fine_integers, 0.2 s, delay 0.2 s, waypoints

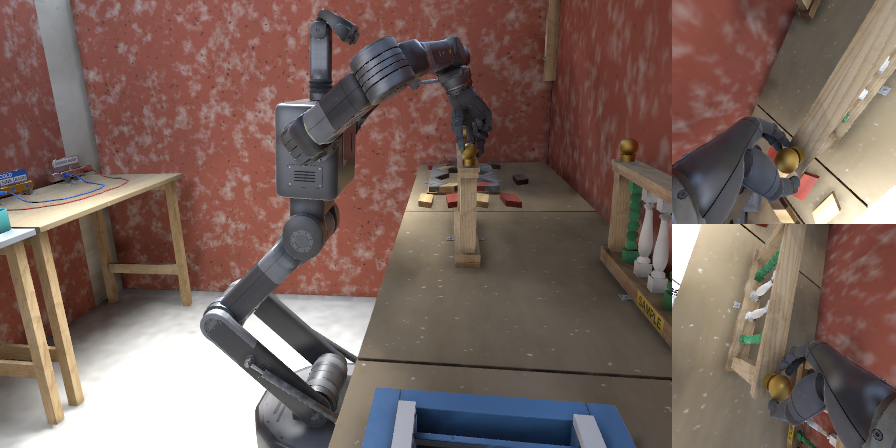R 410 -149 1089, 7 -47 -88, 50 78 -38, 46, tips 15 17 124, 24 77 125, 6 78 126, -10 40 66, -21 39 60. L 412 246 1087, -29 37 -88, -91 19 38, 46, tips 15 -16 125, 23 -77 126, 6 -77 125, -10 -40 66, -21 -39 59. Base. Camera 368 -1399 1267, -22 94 -27, 98 21 -6
41047,-14863,108914,7198,27854,-6648,4567,1544,1676,12421,2383,7734,12514,648,7752,12554,-991,4028,6586,-2143,3874,5991,41179,24580,108704,18500,-24153,-7641,4599,1527,-1598,12467,2333,-7699,12553,592,-7695,12548,-961,-4045,6589,-2142,-3896,5949,0,0,0

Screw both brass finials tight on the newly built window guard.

40924,-15144,108830,-6454,26508,-4295,4569,1538,1689,12422,2386,7696,12492,643,7805,12488,-996,4016,6519,-2120,3868,5998,41261,24665,108683,25483,-12972,-6387,4570,1452,-1590,12466,2331,-7708,12551,589,-7700,12544,-963,-4046,6591,-2120,-3899,5961,12,-11,1
